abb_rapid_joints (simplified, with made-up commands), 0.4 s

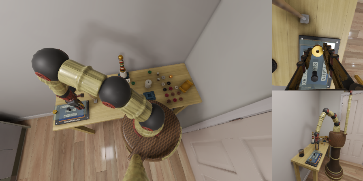R joints -19 44 20 92 1 25 -39, 581 188 113, -2 0 -100, -84 54 1, 33. Torso joints 547. Camera 20 147 1070, 26 -34 -90, -79 -62 1
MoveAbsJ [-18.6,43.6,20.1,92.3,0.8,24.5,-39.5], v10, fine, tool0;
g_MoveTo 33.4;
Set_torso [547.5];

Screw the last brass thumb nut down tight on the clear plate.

MoveAbsJ [-18.5,44.7,20.7,91.7,0.6,23.3,-39.4], v40, fine, tool0;
g_MoveTo 25.5;
